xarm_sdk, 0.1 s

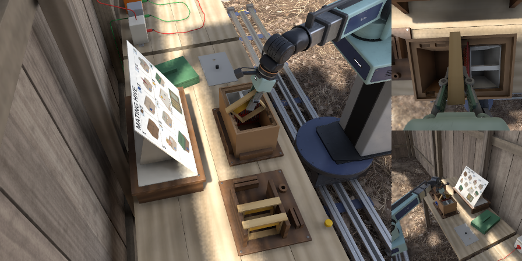R 634 276 160, 35 1 -94, 0 -100 -1, 14. Camera 919 1073 987, -7 -66 -75, -98 18 -7
arm.set_servo_cartesian([633.7, 276.3, 159.9, -179.7, -20.4, 0.0])
arm.set_gripper_position(123)

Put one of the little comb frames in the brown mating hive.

arm.set_servo_cartesian([635.5, 277.1, 158.1, -179.7, -20.4, 0.0])
arm.set_gripper_position(318)
